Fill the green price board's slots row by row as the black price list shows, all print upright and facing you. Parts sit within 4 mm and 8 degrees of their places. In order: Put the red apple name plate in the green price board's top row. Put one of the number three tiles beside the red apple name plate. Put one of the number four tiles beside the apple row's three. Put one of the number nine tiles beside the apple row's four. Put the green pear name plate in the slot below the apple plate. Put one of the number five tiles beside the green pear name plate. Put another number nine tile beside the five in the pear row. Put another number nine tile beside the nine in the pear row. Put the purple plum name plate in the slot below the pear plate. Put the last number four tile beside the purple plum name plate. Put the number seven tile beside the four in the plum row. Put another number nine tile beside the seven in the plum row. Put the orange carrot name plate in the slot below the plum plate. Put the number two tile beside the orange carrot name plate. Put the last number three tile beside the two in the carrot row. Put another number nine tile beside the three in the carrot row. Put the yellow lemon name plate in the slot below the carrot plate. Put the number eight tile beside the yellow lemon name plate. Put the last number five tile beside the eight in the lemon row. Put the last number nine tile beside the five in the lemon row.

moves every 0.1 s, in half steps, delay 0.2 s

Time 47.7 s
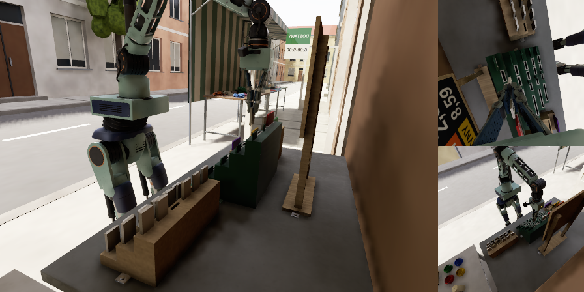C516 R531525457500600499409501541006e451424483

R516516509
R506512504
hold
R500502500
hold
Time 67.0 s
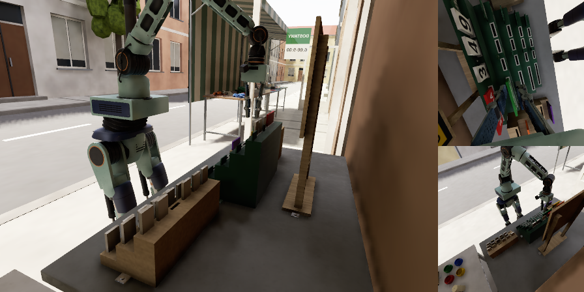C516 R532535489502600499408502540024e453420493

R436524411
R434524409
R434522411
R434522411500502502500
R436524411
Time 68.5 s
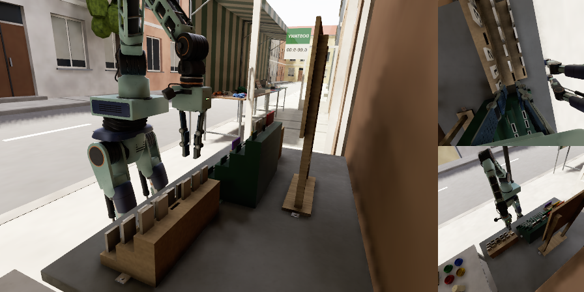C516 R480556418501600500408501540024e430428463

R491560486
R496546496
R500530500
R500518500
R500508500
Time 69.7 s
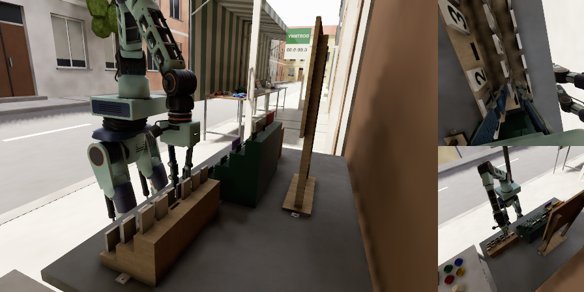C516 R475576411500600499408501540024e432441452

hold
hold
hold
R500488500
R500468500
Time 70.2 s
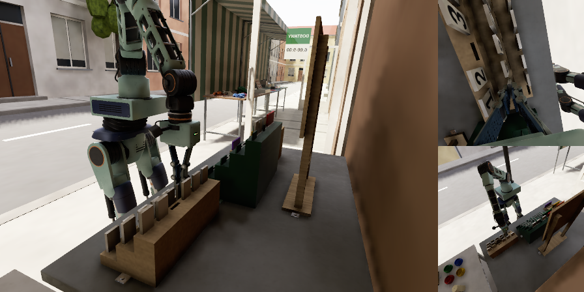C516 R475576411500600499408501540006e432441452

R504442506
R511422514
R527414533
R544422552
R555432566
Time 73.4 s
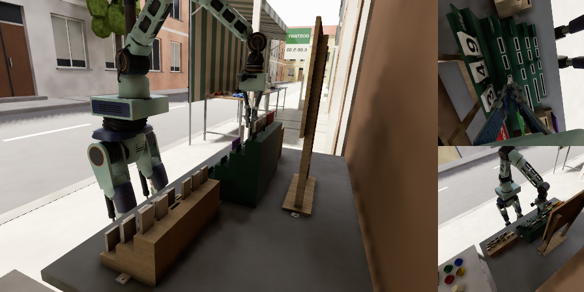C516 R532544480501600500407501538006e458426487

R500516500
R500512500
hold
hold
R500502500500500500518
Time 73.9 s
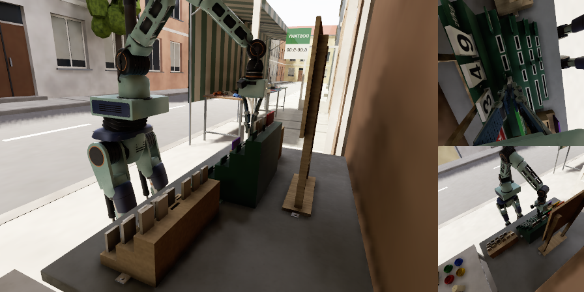C516 R532548480501600500407501538006e460427487

hold
hold
hold
hold
hold
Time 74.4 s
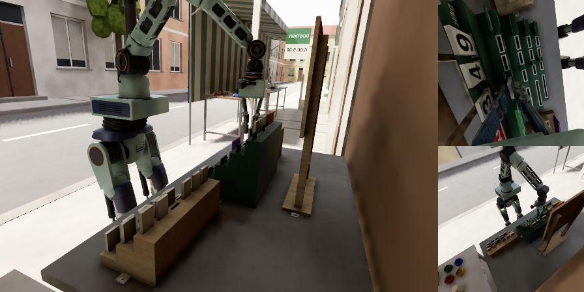C516 R532549480501600500407501538023e460428487

R500488500
R500468500
R490452492
R475444477
R454458458
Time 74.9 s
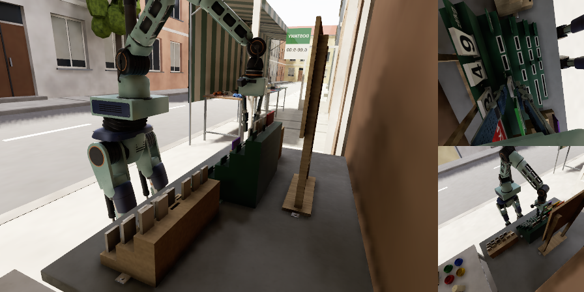C516 R532544480502600500407501538024e457425488

R434488439
R425518429500502502500
R423538429
R425546431
R425548433
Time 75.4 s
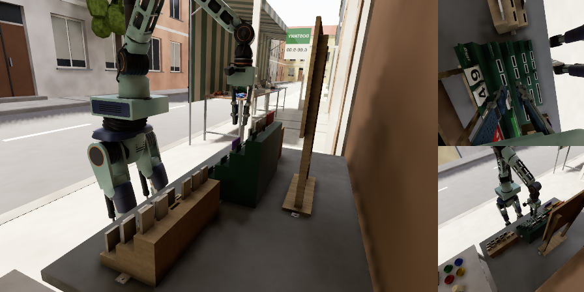C516 R519539467501600500408501538024e447420485

R423550431
R427548433
R427550433
R427550433498502500500
R427552431
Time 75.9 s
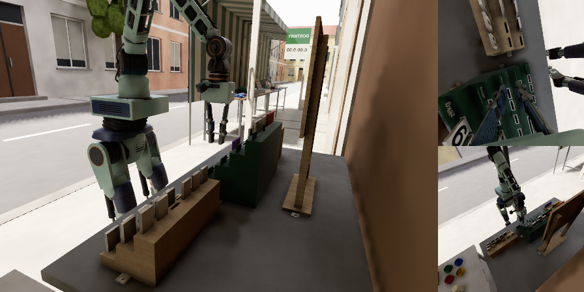C516 R498552448501600500408501539024e440422476

R427552433
R429552433
R427552433
R431554435500502500500
R438554441
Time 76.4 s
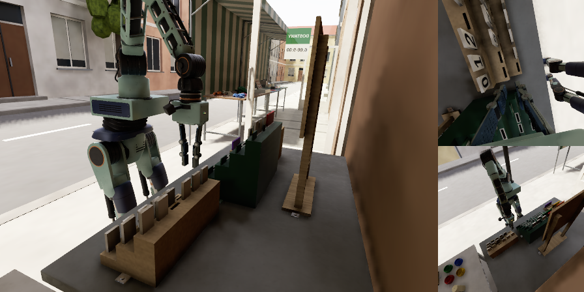C516 R476568427501600500408501539024e431431461

R456554460
R475554479
R492544492
R500530498
R500516500
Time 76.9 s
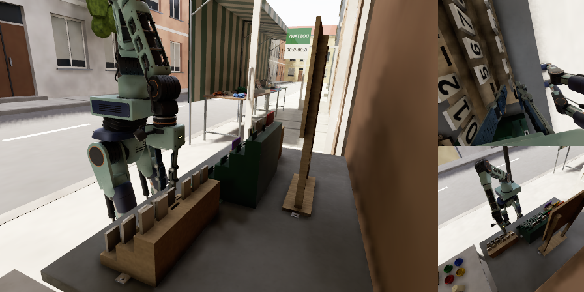C516 R464583416501600500408501540024e428441451

hold
hold
hold
hold
hold
R500500500500500500476
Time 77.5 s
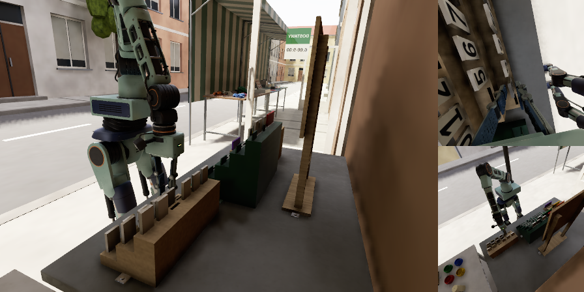C516 R464586416501600499408501540024e429442450

hold
hold
hold
hold
hold
R500488500
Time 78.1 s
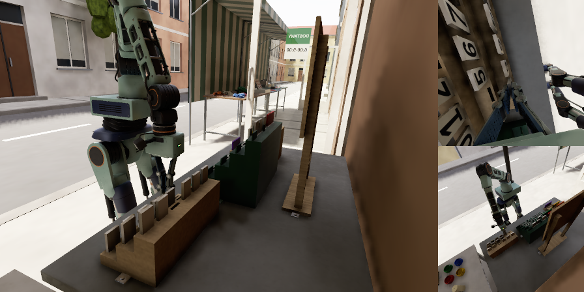C516 R464586416501600499408501540006e429442450

R500468500
R506444504
R516426511
R533422525
R556432546
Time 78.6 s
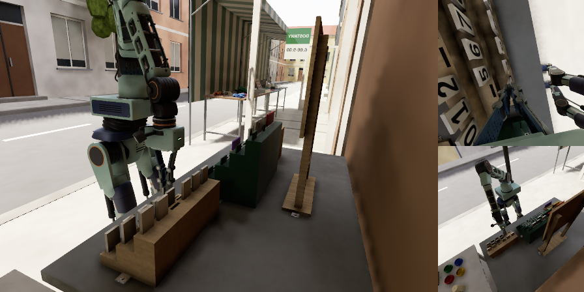C516 R465577416501600499408501540006e426435455

R574442559
R578446561
R578446559
R580446559
R580446561
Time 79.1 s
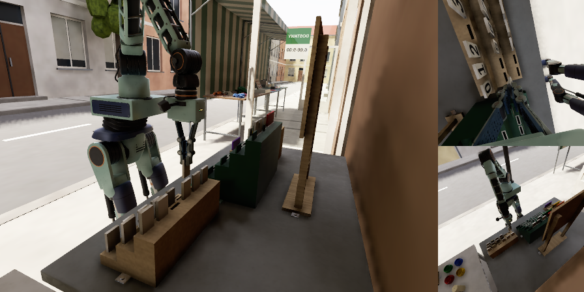C516 R482560430501600499408501540006e433425468

R580446561
R578450561
R580454561
R581460563
R583464565
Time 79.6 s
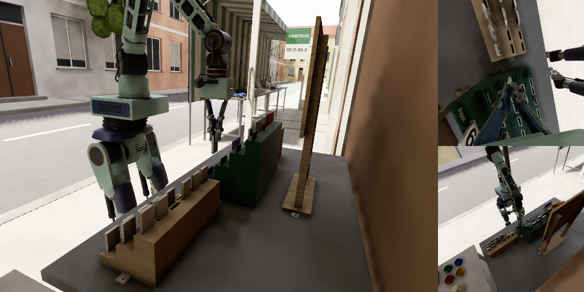C516 R501546445501600499408501540006e439421477

R578474561
R566484551
R547498536
R529510521
R516514511
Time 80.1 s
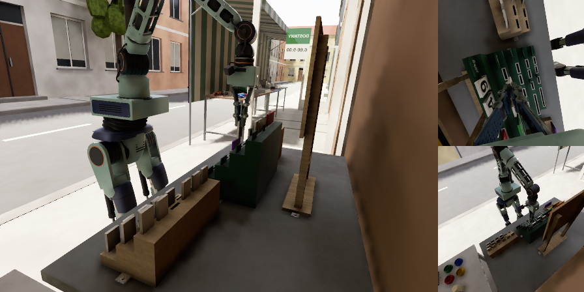C516 R522538462501600499408501540006e449422483

R506514504
R502508502
hold
hold
hold
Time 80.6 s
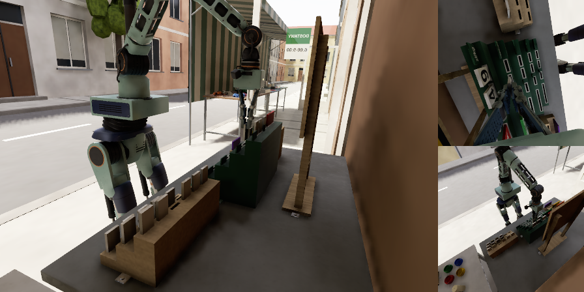C516 R526541465501600500408501540006e453424483

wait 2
R500508500
R502516500498502502500
R502522502
R500522502
R498522500
R500520500
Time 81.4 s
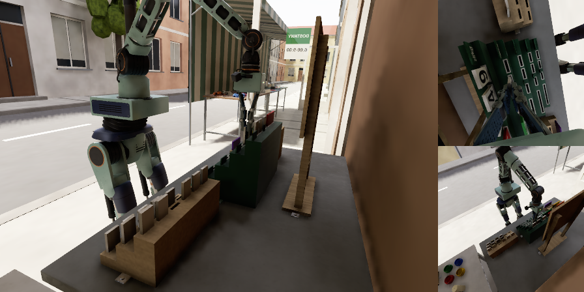C516 R527544466500600499409501541006e455426483

R502516500
R502510500
R502508500
hold
hold
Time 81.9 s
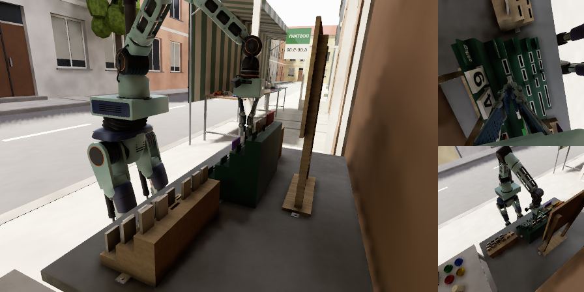C516 R526548466500600499409501541006e456427482

R500508500500500500518
hold
hold
hold
hold
hold
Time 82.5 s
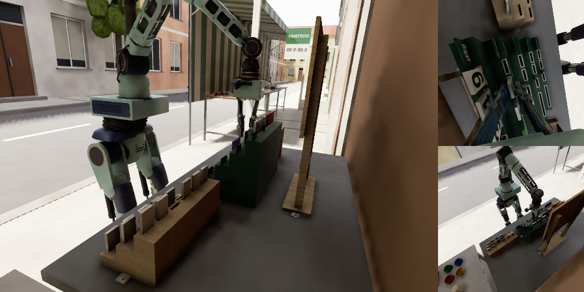C516 R526549466500600499409500541024e456428482

R502488500
R500468500
R490452492
R473446477
R452460458
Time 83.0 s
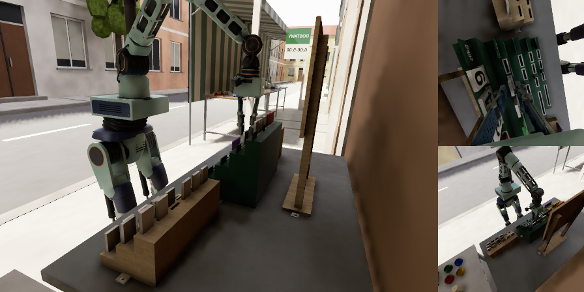C516 R527545466500600499409501541024e455426483

R432486439e451482480
R421512427
R421530429
R423538431
R423540431
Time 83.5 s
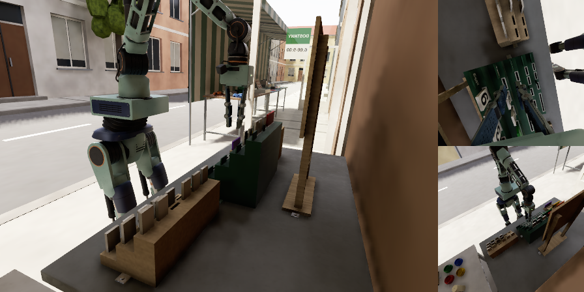C516 R512539453501600499409501541024e443420480

R423542431
R423542431500500500500
R423540431
R421540431
R421542429
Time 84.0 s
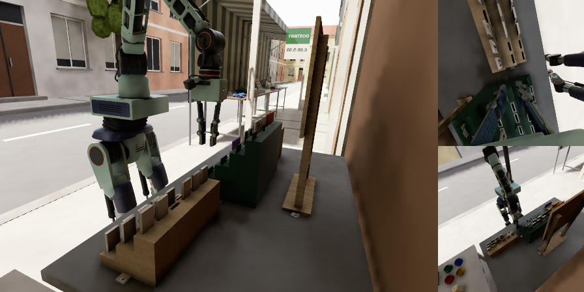C516 R489551431501600499409501541024e433424469

R423544431500500500500
R425546431
R429550435
R438564443
R454578458
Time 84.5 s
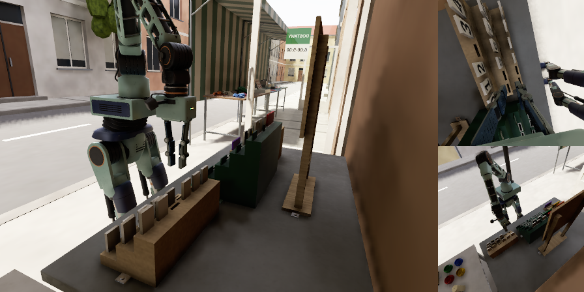C516 R468563412500600500409500541024e424432457

R469580473
R487572487
R498554496
R500534500
R500518502
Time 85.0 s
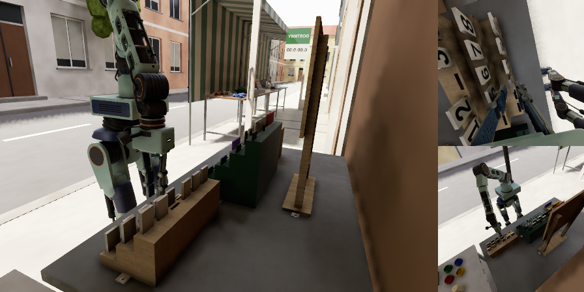C516 R459581404500600500409500541024e423443448

hold
hold
hold
hold
hold
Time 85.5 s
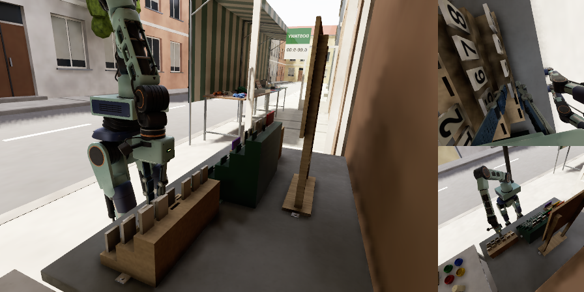C516 R459586404500600499409501541024e424446446

R500500500500498500476
hold
hold
hold
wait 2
R500488500
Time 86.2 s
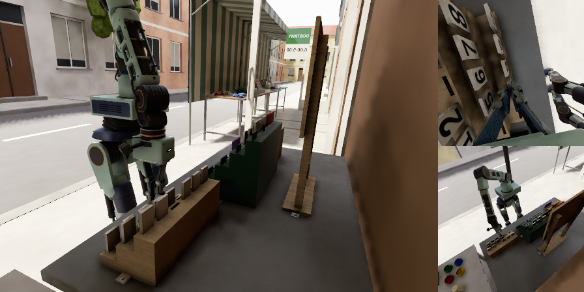C516 R459586404500600499408501540006e424446446

R500468500
R506442502
R516420511
R531414525
R550422542
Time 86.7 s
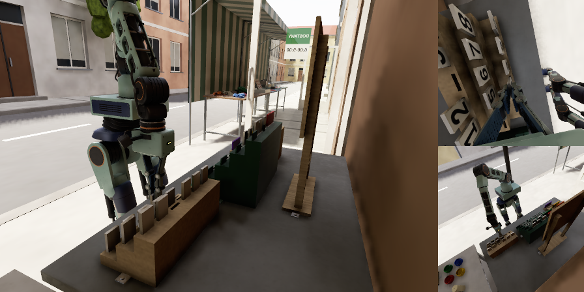C516 R459579404501600499408501540006e423442449

R568430555
R576436559502500500500
R578440559
R574442557
R576442559
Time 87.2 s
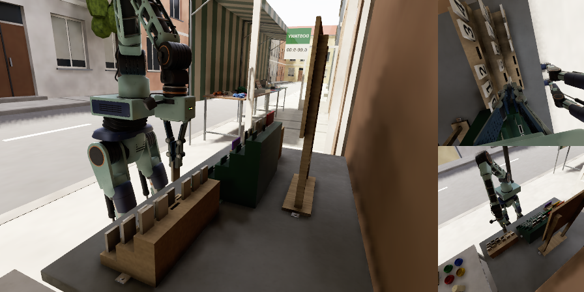C516 R474558416501600499408501540006e427428461

R578444561
R579452563
R581466563
R587472566
R585478568
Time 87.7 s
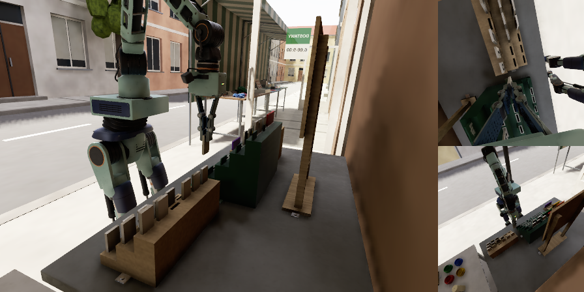C516 R494543433501600499408501540006e434422472

R581482563
R568490553
R552500540
R535512527
R519516515
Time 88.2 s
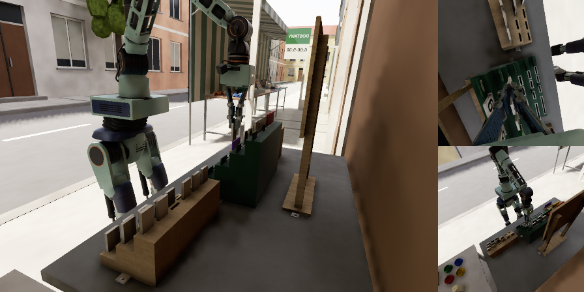C516 R516537450500600499408501540006e445423478

R508514506
R502508502
R500504500
hold
hold
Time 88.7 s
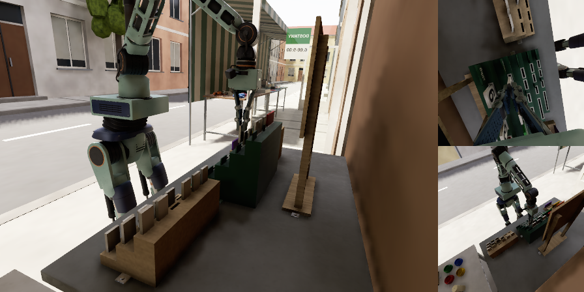C516 R521541454501600500408501540006e449425478

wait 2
R500508500500502498500
R500516500498502498500
R498522500
R498524500
R500522500
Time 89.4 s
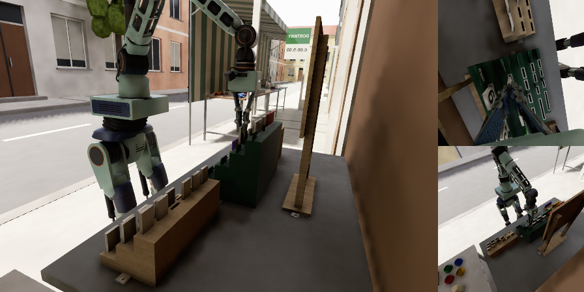C516 R521543454502600499409502541006e450425478

R500518500
R500514500
R500510500
R500506500
hold
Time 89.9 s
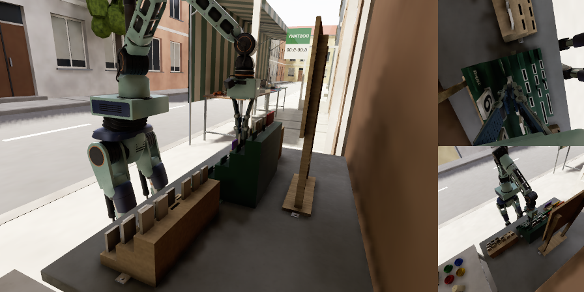C516 R521548454502600499409502541006e452427477

hold
R502502500500500500518
hold
hold
hold
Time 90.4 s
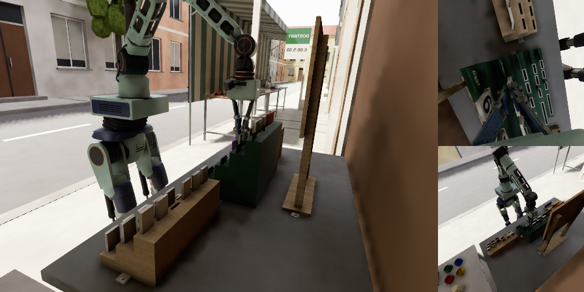C516 R521549454502600499409502541013e452427477

hold
hold
R498488500
R498468502
R502454512
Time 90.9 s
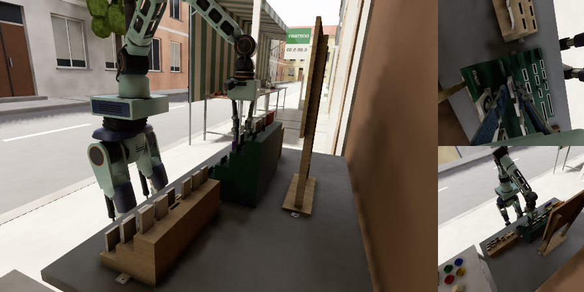C516 R521548454502600499409502541024e451427477

R503450530
R504460558
R506478588
R508494608
R507502612
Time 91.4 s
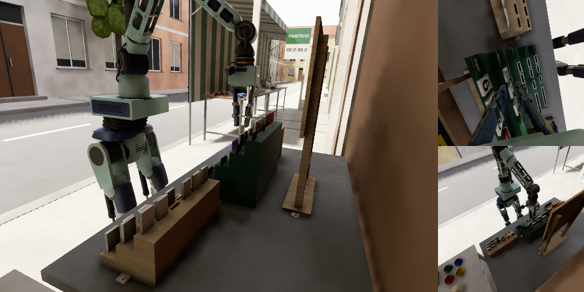C516 R522537463502600499409503541024e448422483

R506510608
R506526608
R506538604
R506544604
R506544602
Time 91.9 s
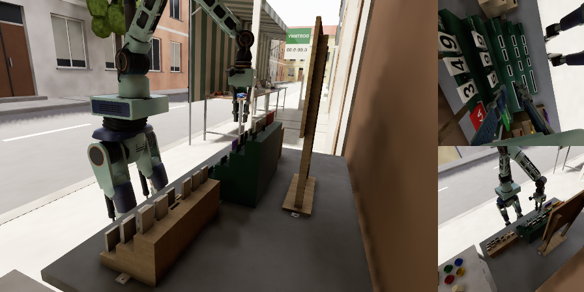C516 R523541494502600499409502541024e451418495

R506544604
R508544604
R508544602
R506544602
R506542602
